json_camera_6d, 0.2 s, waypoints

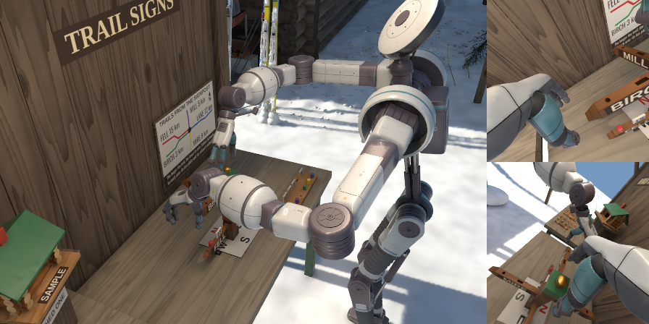R -69 2 1733, 2 84 54, -43 49 -76, 110, tips 21 -6 153, 30 121 156, 5 127 154. L -204 212 1607, 2 83 55, 90 22 -37, 74, tips 21 -11 153, 30 -105 154, 6 -105 155. Base. Camera 1347, -3 -83 -56
{"right": {"position": [-0.069, 0.002, 1.733], "rotation": [0.903, 0.215, -0.372, -0.429, 0.492, -0.758], "gripper": 0.110, "thumb": [0.021, -0.006, 0.153], "index": [0.030, 0.121, 0.156], "middle": [0.005, 0.127, 0.154]}, "left": {"position": [-0.204, 0.212, 1.607], "rotation": [0.427, -0.506, 0.749, 0.904, 0.219, -0.367], "gripper": 0.074, "thumb": [0.021, -0.011, 0.153], "index": [0.030, -0.105, 0.154], "middle": [0.006, -0.105, 0.155]}, "base": [0.000, 0.000, 0.000]}

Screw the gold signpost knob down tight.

{"right": {"position": [-0.067, 0.004, 1.734], "rotation": [0.902, 0.218, -0.373, -0.431, 0.492, -0.756], "gripper": 0.093, "thumb": [0.021, 0.006, 0.153], "index": [0.030, 0.117, 0.154], "middle": [0.005, 0.116, 0.154]}, "left": {"position": [-0.203, 0.212, 1.607], "rotation": [0.427, -0.506, 0.749, 0.904, 0.220, -0.367], "gripper": 0.074, "thumb": [0.021, -0.010, 0.153], "index": [0.030, -0.105, 0.154], "middle": [0.006, -0.105, 0.155]}, "base": [0.000, 0.000, -0.001]}
